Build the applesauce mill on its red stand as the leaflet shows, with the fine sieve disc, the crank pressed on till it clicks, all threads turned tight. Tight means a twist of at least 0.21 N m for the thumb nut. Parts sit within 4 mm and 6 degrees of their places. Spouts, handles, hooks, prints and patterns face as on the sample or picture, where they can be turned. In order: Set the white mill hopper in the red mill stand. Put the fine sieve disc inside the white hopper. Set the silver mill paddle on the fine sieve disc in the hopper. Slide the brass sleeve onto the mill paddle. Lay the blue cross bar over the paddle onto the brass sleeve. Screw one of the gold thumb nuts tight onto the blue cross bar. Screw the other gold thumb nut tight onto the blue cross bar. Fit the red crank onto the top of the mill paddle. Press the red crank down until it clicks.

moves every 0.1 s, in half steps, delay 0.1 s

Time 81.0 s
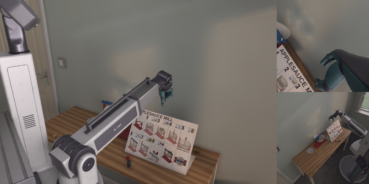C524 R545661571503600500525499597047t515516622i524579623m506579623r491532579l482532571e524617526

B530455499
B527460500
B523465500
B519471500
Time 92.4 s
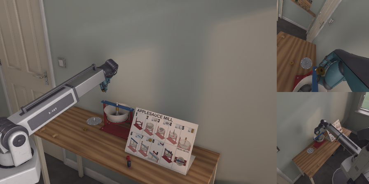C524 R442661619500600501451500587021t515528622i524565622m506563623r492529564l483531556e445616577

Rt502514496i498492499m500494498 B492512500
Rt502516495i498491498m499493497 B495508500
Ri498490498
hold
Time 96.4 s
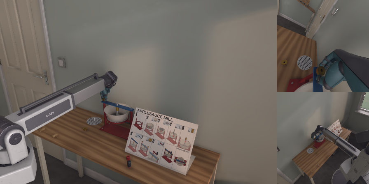C524 R440686633500600500452500588022t514527622i524565623m506563623r493529564l483531556e441637591

R492500514t501500500i500502500m500502500r500500499l501500500
R490500513t501502499i500502500m500502500r500500499l501500500
R486500511t501503499i500504500m500504500
R476500509500500500500t502503499i500507500m500509500r500500503l500500502
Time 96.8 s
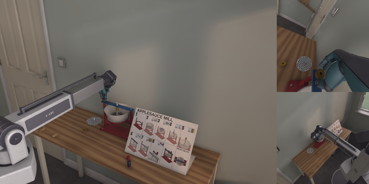C524 R438686635500600500452500588034t513517623i524567623m506565623r493529564l483531556e440637593

R467500509t504502499i500510500m500512500l500500508
R466500522t504502498i500512500m501513500r499501509l500500510
R475502537t502501498i500510500m501510500r499501506l500499508
R496500542r499501504l500501507
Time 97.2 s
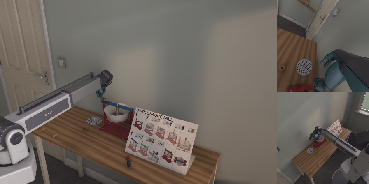C524 R432686638500600500452501588051t518513622i524579623m506579623r492529571l483531563e434637595

R518500539t497499499r500501503l500501505
R538500523t494499499r500501503l500502504
R549500504t492498500r500501503
R544502480t491494501r499501502l500501502
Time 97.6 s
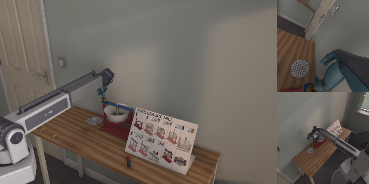C524 R435686645500600500452500588049t520519620i524583623m507583623r492531576l482532569e436637602

R530502463t493489502
R509502456t497488501
R488500459t500490501
R471500476t503497501l501500501
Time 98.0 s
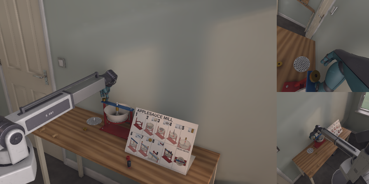C524 R439686638500600500452500588058t511509621i524583623m507583623r491532578l482532570e441637597

R463500494t504503501
R467500516t503505500
R477498531t504507499
R496500542t501508499
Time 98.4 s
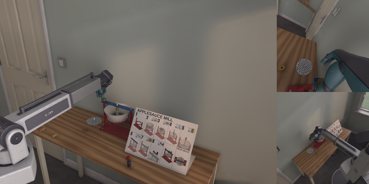C524 R432686638500600500452500588061t517507623i524583623m507583623r491532578l482532570e434637595

R516500542t497507499
R539500526t494505499
R551502503t492502500
R544502480t492497500
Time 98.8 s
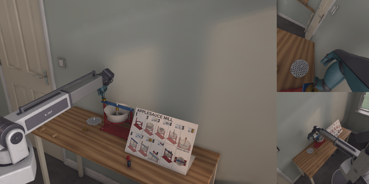C524 R435686645500600500452500588048t519519621i524583623m507583623r491532578l482532570e436637602

R529502465t494493501
R508500458t498491501
R488500459t500490501
R469500475t504491501
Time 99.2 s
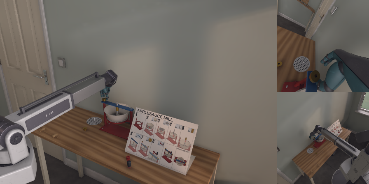C524 R439686638500600500452500588053t508515621i524583623m507583623r491532578l482532570e441637597

R461500494t507495501
R465498515t508499500
R475500532t507503500
R494500543t503505499
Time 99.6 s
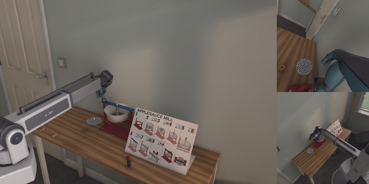C524 R432686638500600500452500588063t517505623i524583623m507583623r491532578l482532570e435638595

R516500542t499506499
R539500526t495506499
R550500505t492504499
R546502481t490498500
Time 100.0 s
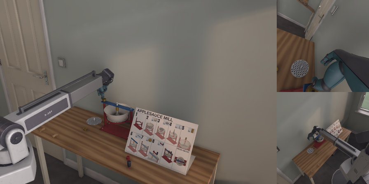C524 R435686645500600500452500588049t524519621i524583623m507583623r491532578l482532570e436637602

R532504464t490491501
R509502456t493487502
R488502459t498486502
R469500475t502490501
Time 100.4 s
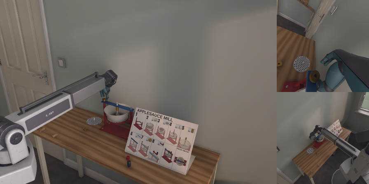C524 R439686638500600500452500588054t508514621i524583623m507583623r491532578l482532570e441637597

R461500494t505496500
R467500516t505500500
R476500533t506504499
R496498542t503507499
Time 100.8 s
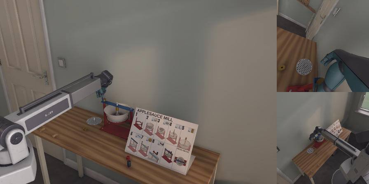C524 R432687638500600500452500588064t515504622i524583623m507583623r491532578l482532570e434638595

R516500542t499507499
R539500526t494505499
R550502505t491502499
R548502482t489497500
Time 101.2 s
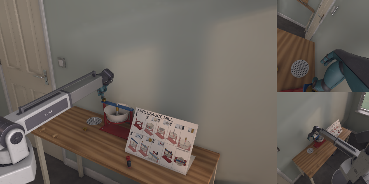C524 R435686645500600500452500588050t522518620i524583623m507583623r491532578l482532570e436637602

R532504464t491492500
R509502456t496490500
R489500460t499491500
R471500476t503494500
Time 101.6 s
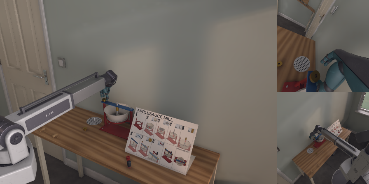C524 R439687638500600500452500588055t508513619i524583623m507583623r491532578l482532570e441638597

R464500488t506498500
R478500481t506500500
R501498472t506501500
R545498496t503501502
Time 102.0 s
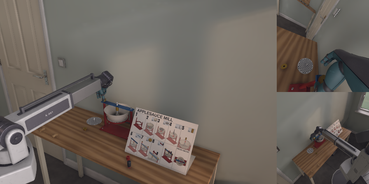C524 R433687634500600500452500588059t514509619i524583623m507583623r491532578l482532570e435638592

R576500530t501503502
R559500529t500503502
R522500510
hold
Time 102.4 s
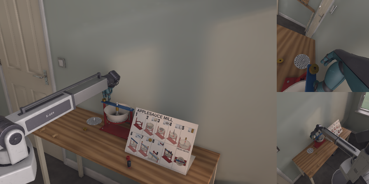C524 R445687637500600500452500588057t515511622i524583623m507583623r491532578l482532570e445638596

hold
hold
hold
R486500511
R472500518
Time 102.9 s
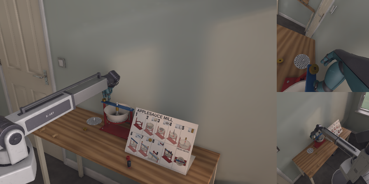C524 R444687637500600500452500588056t515511622i524583623m507583623r491532578l482532570e445638596

R472500499
R478498477
R469498477t502501500
R464498488t503502500
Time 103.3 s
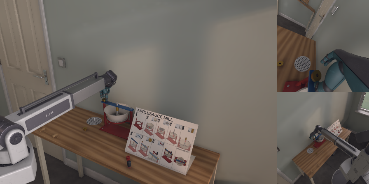C524 R439687637500600500452500588057t513511622i524583623m507583623r491532578l482532570e440638595

R476500480
R501500472t503504499
R545500496t501502500
R572498530t499500500
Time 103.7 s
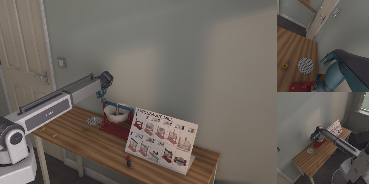C524 R434687633500600500452500588056t516512622i524583623m507583623r491532578l482532570e436638591

R543500541t499499500
R494500528
R472500498
R474498475
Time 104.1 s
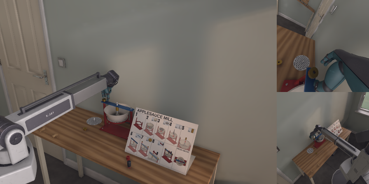C524 R441687640500600500452500588056t515512622i524583623m507583623r491532578l482532570e443638598

R469498477
R462498487t505501500
R474500480
R500500471t504504500
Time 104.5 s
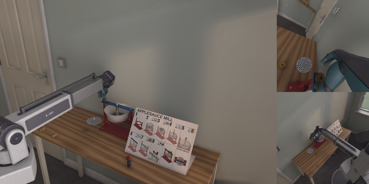C524 R435687636500600500452500588059t513509622i524583623m507583623r491532578l482532570e436638594

R545500496t501502500
R572498530t499500500
R541500540
R494500528
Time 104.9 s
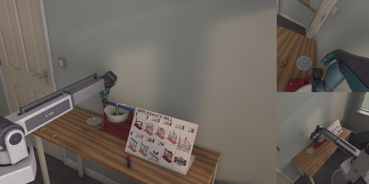C524 R441687636500600500452500588055t516513622i524583623m507583623r491532578l482532570e443638594

R472498498
R474498475
R469498477
R462500487t504501500
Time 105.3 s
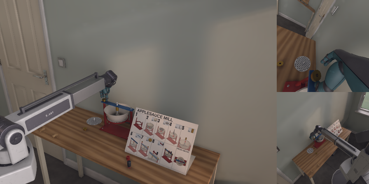C524 R439687637500600500452500588056t512511622i524583623m507583623r491532578l482532570e440638595

R473500481t506502500
R495498472t508505499
R544498495t502502500
R574500531t499500500
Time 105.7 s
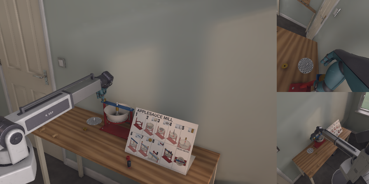C524 R434687633500600500452500588056t516512622i524583623m507583623r491532578l482532570e436638591

R543502541
R494500528
R472498498
R474498475
